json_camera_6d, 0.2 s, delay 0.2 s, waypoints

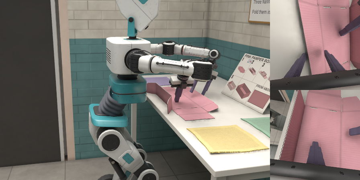R 249 58 1719, -10 76 65, 97 -5 22, 0. L 391 18 1807, -38 91 17, -90 -32 -30, 71. Base. Camera 536, 1 -96 -27
{"right": {"position": [0.249, 0.058, 1.719], "rotation": [-0.197, -0.652, 0.732, 0.975, -0.051, 0.217], "gripper": 0.000}, "left": {"position": [0.391, 0.018, 1.807], "rotation": [0.222, 0.271, -0.937, -0.897, -0.319, -0.305], "gripper": 0.071}, "base": [0.000, 0.000, 0.000]}

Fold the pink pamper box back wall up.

{"right": {"position": [0.250, 0.064, 1.721], "rotation": [-0.199, -0.648, 0.735, 0.975, -0.055, 0.215], "gripper": 0.000}, "left": {"position": [0.379, 0.013, 1.805], "rotation": [0.217, 0.266, -0.939, -0.900, -0.318, -0.298], "gripper": 0.071}, "base": [0.000, 0.000, 0.000]}
